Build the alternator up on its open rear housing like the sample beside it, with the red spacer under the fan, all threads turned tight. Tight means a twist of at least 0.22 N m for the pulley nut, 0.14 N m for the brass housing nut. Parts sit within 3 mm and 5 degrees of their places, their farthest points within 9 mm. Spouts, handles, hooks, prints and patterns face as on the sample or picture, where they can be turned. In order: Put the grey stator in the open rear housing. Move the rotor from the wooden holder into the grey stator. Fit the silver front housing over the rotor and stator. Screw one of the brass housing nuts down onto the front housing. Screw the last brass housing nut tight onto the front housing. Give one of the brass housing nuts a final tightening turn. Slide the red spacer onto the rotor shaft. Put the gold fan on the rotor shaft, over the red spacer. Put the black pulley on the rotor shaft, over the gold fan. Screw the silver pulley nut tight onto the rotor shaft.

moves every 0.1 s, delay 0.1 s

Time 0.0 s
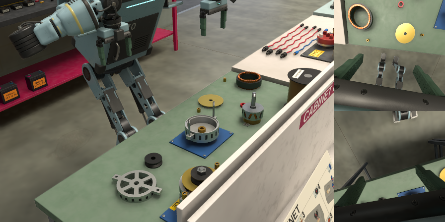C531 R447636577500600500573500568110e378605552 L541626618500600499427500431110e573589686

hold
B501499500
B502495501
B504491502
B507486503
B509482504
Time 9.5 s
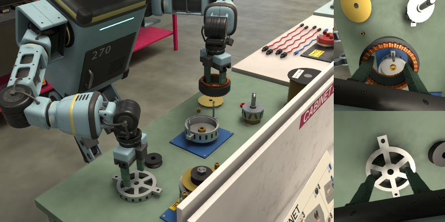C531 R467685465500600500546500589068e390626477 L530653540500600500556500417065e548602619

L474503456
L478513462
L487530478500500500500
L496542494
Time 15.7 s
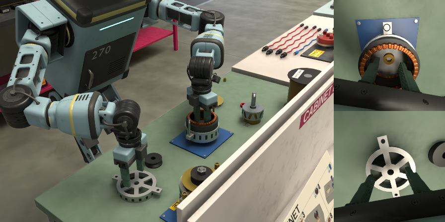C531 R467685466500600500546500589068e390626477 L522679528501600498556498417042e538616604

L500480500
L500476500
L501474501
L504472502
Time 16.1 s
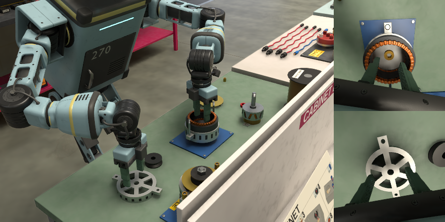C531 R467685466500600500546500589068e390626477 L522671528502600498556497417042e539611605

L511470506e505481506
L522470513
L533473520501500501500
L540481524
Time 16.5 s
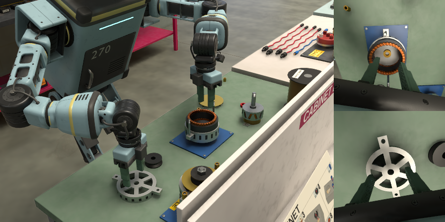C531 R466685465500600500546500589068e390625477 L529658532502600498556497417042e543603611

L543487525
L544492525
L544496526501500500500
L544500527
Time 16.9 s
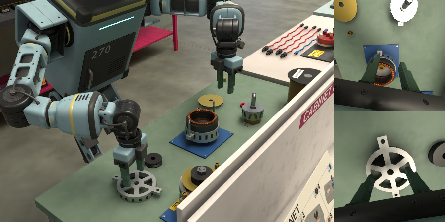C531 R467685466500600500546500589068e390625477 L549652542501600499556498417042e549602621

L544504526
L542510525501500501500
L536514522
L525516515
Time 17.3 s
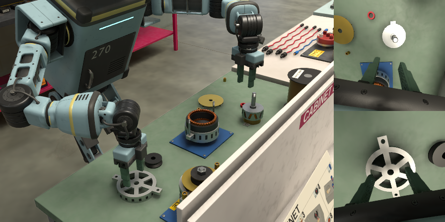C531 R467685466500600500546500589068e390625477 L568655552500600500556500417042e551604629

L514515508
L505509503
hold
L500500500
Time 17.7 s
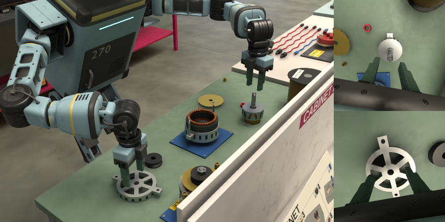C531 R467685466500600500546500589068e390625477 L573660555500600500556500417042e551605630

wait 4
L499499499
hold
hold
hold
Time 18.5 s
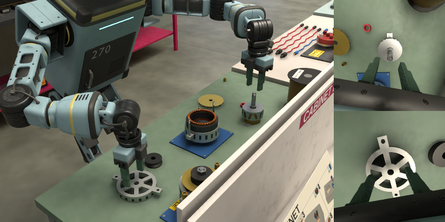C531 R467685466500600500546500589068e390625477 L573659555500600500556500417042e551605630

L501508500
L501517500
L501522500500500499500
L500522500
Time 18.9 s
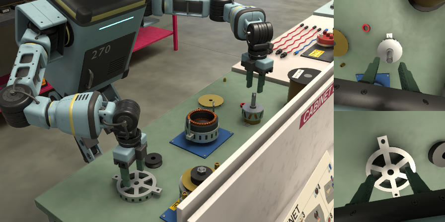C531 R467685466500600500546500589068e390626477 L573664555500600500556500417042e551608629

L500522500
L500522500
L500520500
L500519500
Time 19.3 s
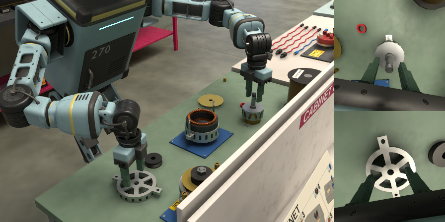C531 R467685466500600500546500589068e390625477 L574674555501600500556499417042e551613629

L500511500
hold
L500500500
hold
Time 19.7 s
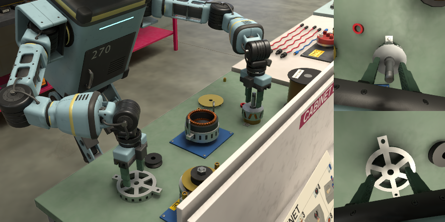C531 R467685466500600500546500589068e390625477 L574678555501600500556499417042e550614629

L500500500500500500460
L500500500500500500460
L500500500500500500463
hold
hold
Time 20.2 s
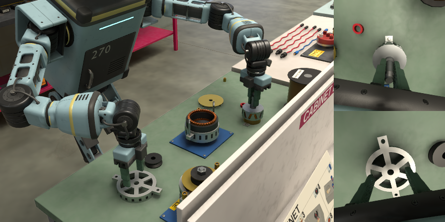C531 R467685466500600500546500589068e390625477 L574678555501600499556499417015e550614629

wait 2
L500499500
L500497500
L500490500
L500481500
L500471499
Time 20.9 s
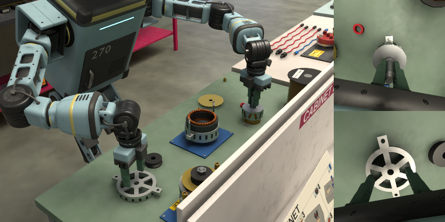C531 R467685465500600500546500589068e390626477 L574676555501600500556500417015e551613629

L499466499
L497459498499500500500
L494457496
L486457490e500479495
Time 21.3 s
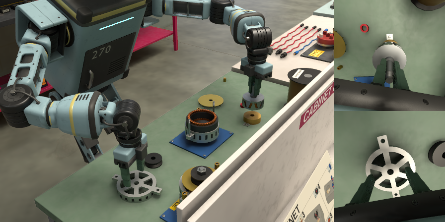C531 R467685465500600500546500589068e390625477 L573661554500600500556499417015e551607629

L476460485e498480490
L466463479e496483486
L461468476e494485483
L459477475e492489480
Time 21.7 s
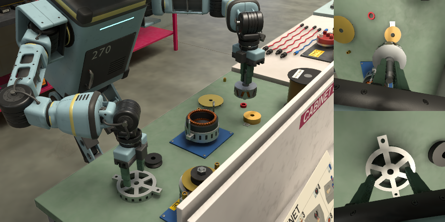C531 R467685465500600500546500589068e390626477 L559648547500600500556500417015e550600624

L458481475e491490477
L457486475e490492476
L456490475e489496475
L456492474e487497474
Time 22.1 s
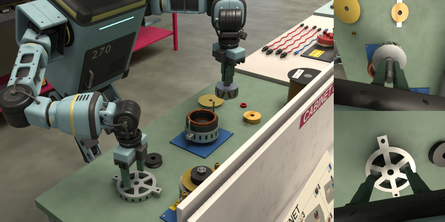C531 R467685466500600500546500589068e390626477 L540644537500600500556500417015e545598614

L457496474e485498474
L464506478e486502477
L472517484e489508483
L485522493e495511492
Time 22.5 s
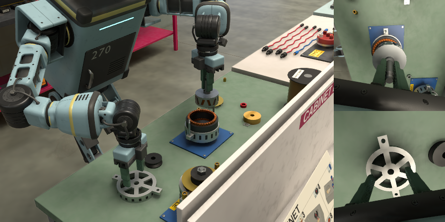C531 R467685465500600500546500589068e390626477 L524649528501600500556499417015e539600604

L495518499e499509498
L501508502e500505499
hold
hold
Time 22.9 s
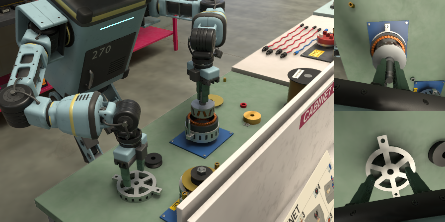C531 R467685465500600500546500589068e390625477 L523655527500600500556500417015e538603603

L499495500
hold
L499498502
L498502503
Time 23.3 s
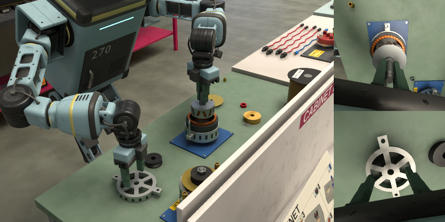C531 R467685465500600500546500589068e390625477 L523656527500600500556500417015e539603603

L498505503
L499506502500500501500
L499508501
L499510500
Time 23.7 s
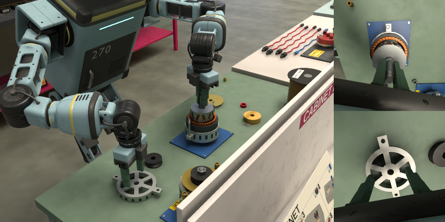C531 R467685465500600500546500589068e390625477 L523661528500600500556500417015e539606604

L499511500
L499511501
L499510501
L499509501
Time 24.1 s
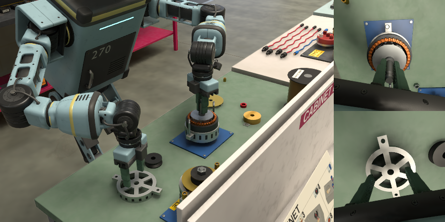C531 R467685465500600500546500589068e390625477 L523668528500600500556500417015e539610604

L499505500
L499502501500500500500
hold
hold
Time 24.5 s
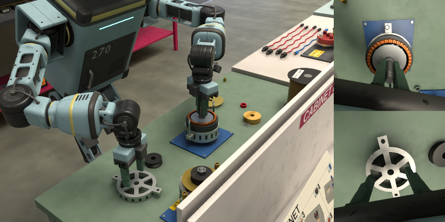C531 R467685466500600500546500589068e390626477 L522669528500600499556499417015e539611604

L499503500
L499507500
L499507500
hold
L500502500
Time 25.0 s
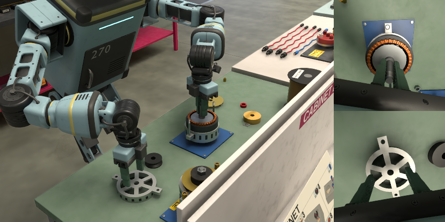C531 R466685466500600500546500589068e390626477 L522670528501600499556499417015e538611604

L500498500
L499497500e501497501
Le501497501
hold
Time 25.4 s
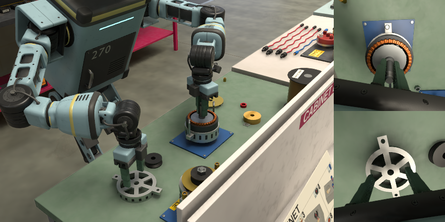C531 R467685466500600500546500589068e390626477 L522670528500600500556500417015e539610604

hold
R502506500500501499500
R504513500
R503517500
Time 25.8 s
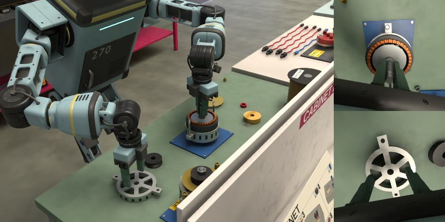C531 R467687465500600500546500589068e391627477 L522670528500600500556499417015e539610604

R501515500
R499510500
hold
hold
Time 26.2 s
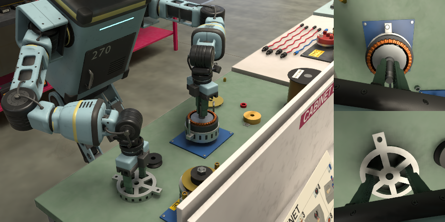C531 R468692465500600500546500589068e392629478 L522670528500600500556499417015e539610604

hold
hold
hold
R499499500
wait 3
R500499501500500500480 L499502501500500501521
R501499502
